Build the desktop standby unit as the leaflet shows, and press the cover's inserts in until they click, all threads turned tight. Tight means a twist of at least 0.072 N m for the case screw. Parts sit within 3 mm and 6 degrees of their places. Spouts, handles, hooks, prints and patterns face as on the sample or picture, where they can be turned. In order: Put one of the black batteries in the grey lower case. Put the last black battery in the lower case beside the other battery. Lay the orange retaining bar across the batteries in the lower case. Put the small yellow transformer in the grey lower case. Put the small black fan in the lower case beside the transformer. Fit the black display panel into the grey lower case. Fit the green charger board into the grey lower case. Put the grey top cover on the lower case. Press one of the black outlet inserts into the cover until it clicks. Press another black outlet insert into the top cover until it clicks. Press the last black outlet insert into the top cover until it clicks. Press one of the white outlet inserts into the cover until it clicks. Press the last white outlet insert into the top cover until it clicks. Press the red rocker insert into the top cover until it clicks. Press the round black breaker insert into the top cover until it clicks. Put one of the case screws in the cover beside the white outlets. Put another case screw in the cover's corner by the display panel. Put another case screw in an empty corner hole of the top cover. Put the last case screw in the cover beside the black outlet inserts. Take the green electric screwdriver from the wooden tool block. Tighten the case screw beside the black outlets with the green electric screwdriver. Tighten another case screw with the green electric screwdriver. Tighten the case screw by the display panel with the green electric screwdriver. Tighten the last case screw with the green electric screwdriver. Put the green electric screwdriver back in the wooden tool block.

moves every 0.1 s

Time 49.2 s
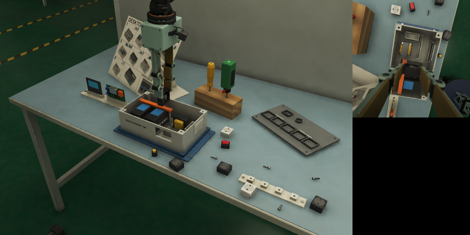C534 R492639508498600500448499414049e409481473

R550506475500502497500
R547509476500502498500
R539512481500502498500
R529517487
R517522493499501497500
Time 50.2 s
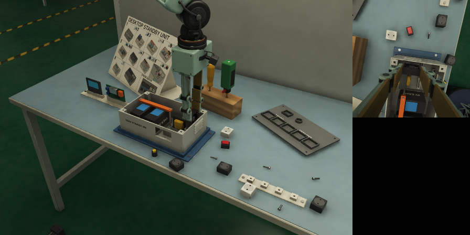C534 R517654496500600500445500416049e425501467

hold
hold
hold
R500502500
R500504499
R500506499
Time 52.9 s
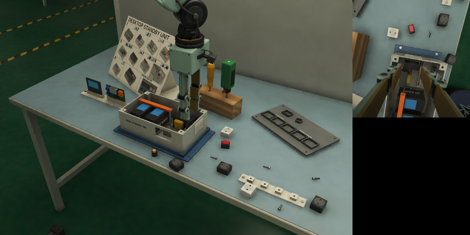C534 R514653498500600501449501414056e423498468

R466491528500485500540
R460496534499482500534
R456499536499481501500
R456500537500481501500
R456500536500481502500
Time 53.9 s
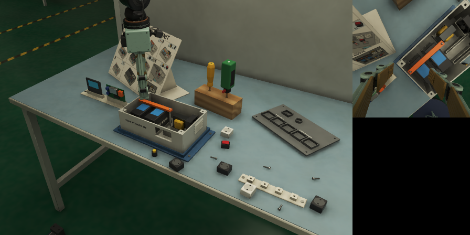C534 R470650534502600500513500401102e399480491

R456501536500481502500
R456501537500481501500
R456500537501481501500
R456501536501481502500
R457502536500482502500
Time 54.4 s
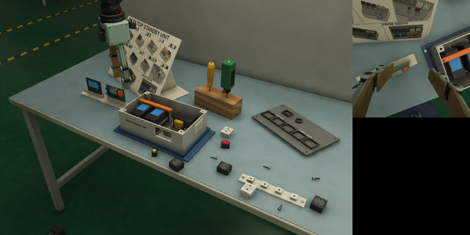C534 R446651553501600500547499411102e386476504

R455502537500481501500
R456501537501481501500
R456502536501481501500
R458504535501482502500
R460504533501483502500
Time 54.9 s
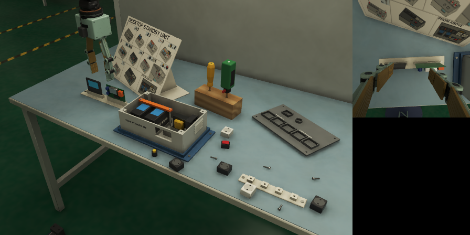C534 R425652570501600500572499430102e373475517

R469504526501487501500
R479505518501491501500
R489504510501495501500
hold
hold
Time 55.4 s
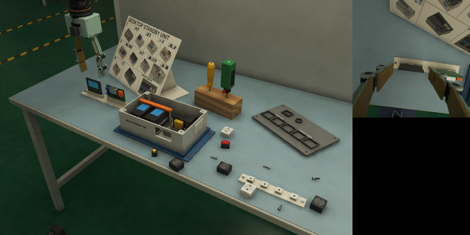C534 R413654580501600500583499445102e367477523

hold
R500501500
hold
hold
R501503500
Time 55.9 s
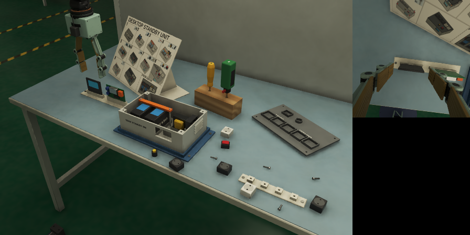C534 R413654580500600500583500445102e367477523

R501507501
R502512502
R501514502
R501512501
R500509500500499500500
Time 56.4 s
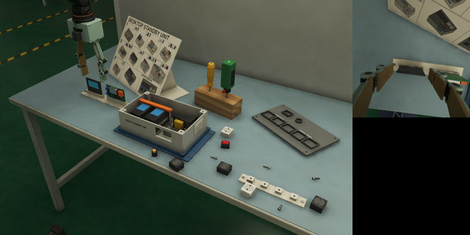C534 R413660581500600500583500444102e370481525

hold
R500502500500500500500
hold
hold
R500500500500500500479
hold
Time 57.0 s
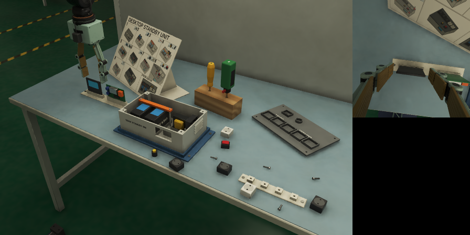C534 R413661581500600500583500445102e370481526

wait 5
R500500500500500500494
hold
hold
hold
hold
R500494500
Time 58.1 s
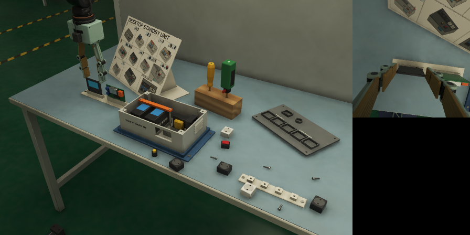C534 R413661581500600500583500445085e370481526

R501485500
R501469499
R503457497
R507450490
R513451484
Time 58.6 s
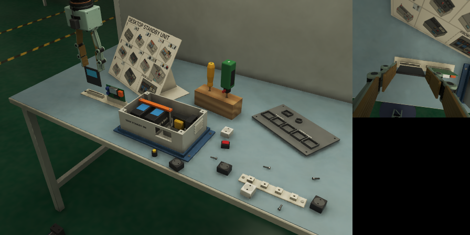C534 R415644579501600501583500445085e365471518

R520457476
R526465470
R532476463
R535484458
R537493456
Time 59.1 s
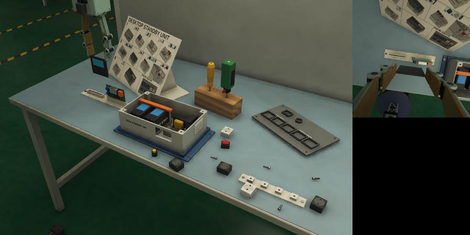C534 R429627563500600501583501445085e368461502

R537497455
R537500456
R537501456
R537502456
R538502456
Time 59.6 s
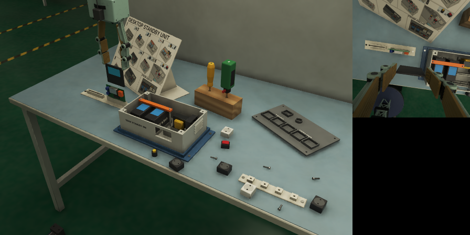C534 R449627539499600501583501445085e379461489

R538501455
R538502456
R537503456
R537504456
R537504456
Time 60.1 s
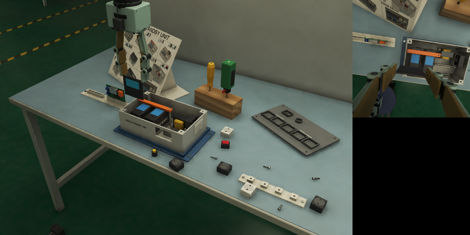C534 R468628516499600501583501445085e391465476

R538504456
R537506456
R537508457
R534511460
R530513464
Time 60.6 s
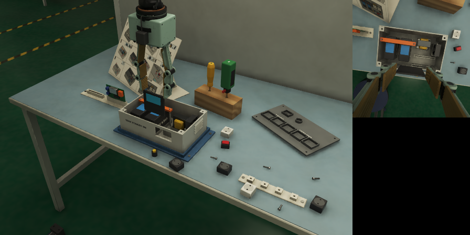C534 R488631494498600501583502445085e403471464

R522518474
R513523485
R506532494
R502538499
R500533502
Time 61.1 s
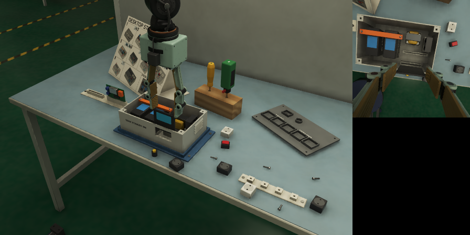C534 R495645486499600500583501445085e412480461

R499521502
R499508501
R500503500
hold
hold
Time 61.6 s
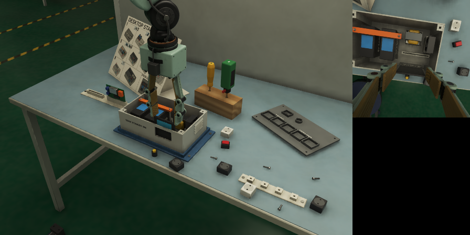C534 R495651486500600500583500445085e414483462

hold
R500501500
R500503500
R500505500
R499505500
R499505500
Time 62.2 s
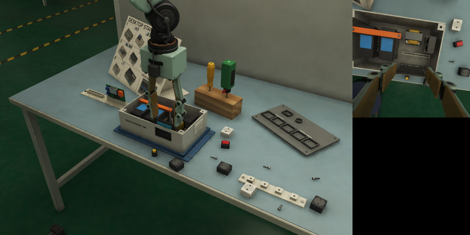C534 R494653486500600500583500445085e415484462

R500505500
R500506500
R500506500
R500505500
R500505500
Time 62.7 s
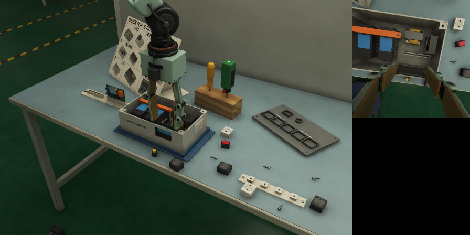C534 R494656486500600500583500445085e416486463

R500505500
R500505500
R500505500
R500505500
R500505500
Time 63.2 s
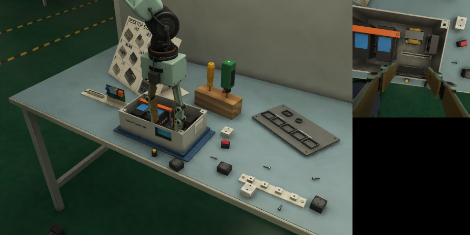C534 R494658486500600500583500445085e417487463

R500504500
R500503500
hold
hold
R500500500
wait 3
R500500500500500500510
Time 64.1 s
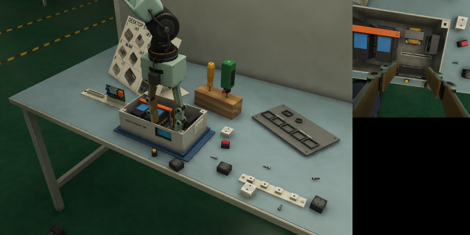C534 R494659486500600500583500445085e418488463

R500500500500500500504
hold
hold
R500498500
R500493500
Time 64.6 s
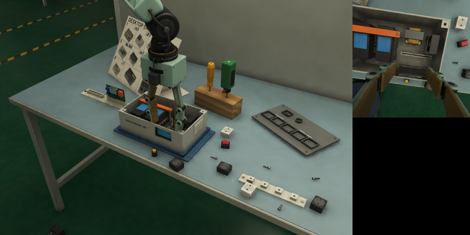C534 R494659486500600500583500445089e418488463

R498488502500502500500
R494485508500506500500
R487486516500511500500
R481488525500516500500
R477491530500519500500
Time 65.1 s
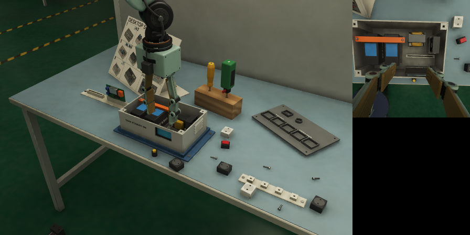C534 R491653490500600500576500435089e412482466

R475495532500519500500
R475497531501519501460
R475497532501519501460
R475498532501519501460
R475500532501519501460
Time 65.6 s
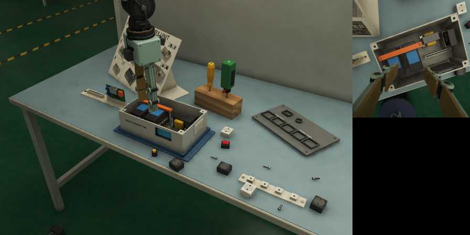C534 R476650509501600500546500411069e404477476

R475499532501519501462
R475499532501518501500
R475500532501519501500
R476500532501519501500
R475500532501519501500
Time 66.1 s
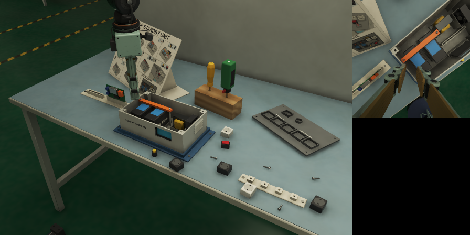C534 R463650525501600500512500401031e396475487

R474500532501519501500
R475501532501519501500
R476502532501519501500
R475502532501519501500
R475502532502519501500
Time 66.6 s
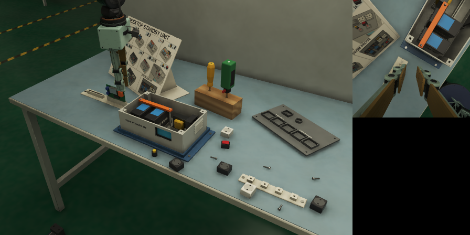C534 R450650542501600500477501403031e389474498

R475503532502519500500
R476504531501519501500
R478506527501516501500
R485507519501512501500
R491506511501508501500
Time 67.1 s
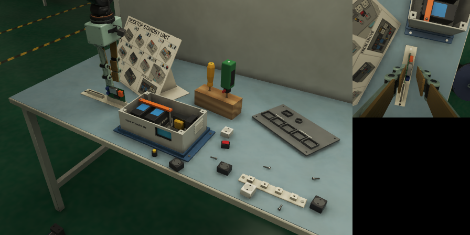C534 R439653556502600501450501413031e382476507

R496503505
R499501501
hold
R501500500501500500500
hold
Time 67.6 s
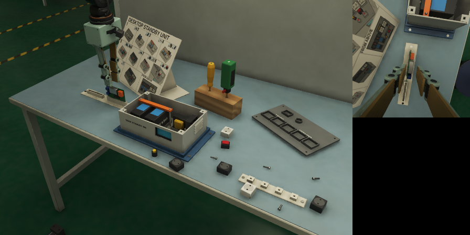C534 R437654558501600502446502416031e382476508

hold
R501506500
R502513501500501500500
R502518501
R501518501
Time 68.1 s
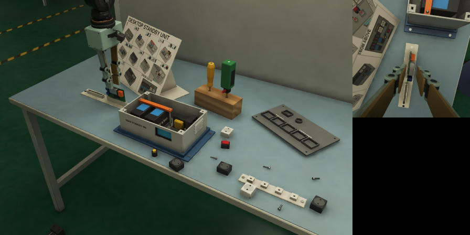C534 R438658558501600502445502417031e384479510

R500516501
R500513501
R500508500
hold
hold
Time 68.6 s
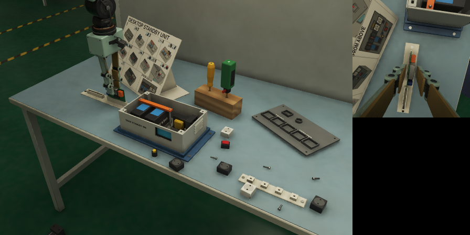C534 R438664558501600502445502417031e387483512

R500499500500500500479
R500500500
hold
hold
hold
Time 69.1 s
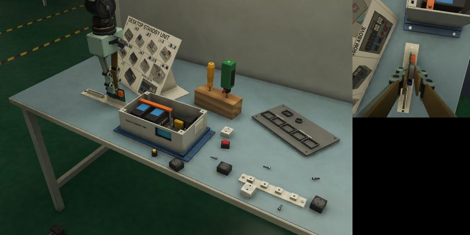C534 R438664558501600502445502417015e386483512

hold
hold
R500500500500500500494
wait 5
R500493500
R500484500
R502470498
R505460495
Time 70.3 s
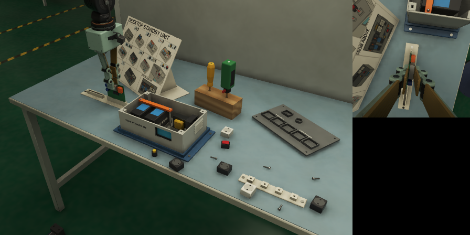C534 R438658558502600502445503417015e384479509

R512454487
R519456479
R528465470
R534472464499500501500
R537481461
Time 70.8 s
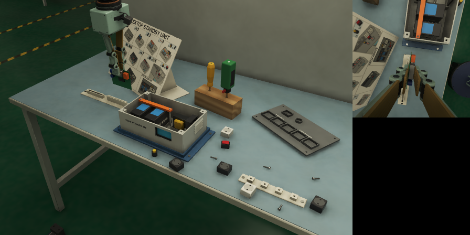C534 R449637546501600502445502417015e383468495

R538487459
R539492459
R539496458
R540498458
R540500458498500499500
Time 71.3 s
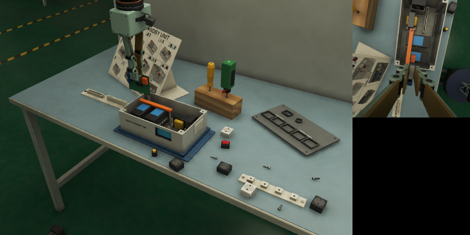C534 R470633524500600502445502417015e393469481

R540501458
R539503458
R539504457
R539505458
R536508461499500499500
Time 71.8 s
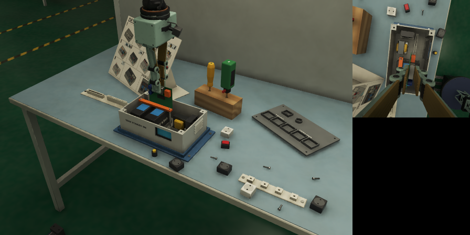C534 R491634502499600501445501416015e405475469

R532512466
R523516476
R514522486
R506531494
R501537499
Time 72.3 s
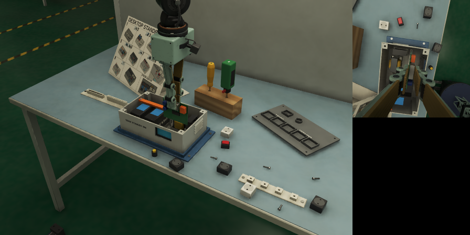C534 R502644491499600501445500416015e415485464

R500533501
R499522501
R499509500
hold
hold
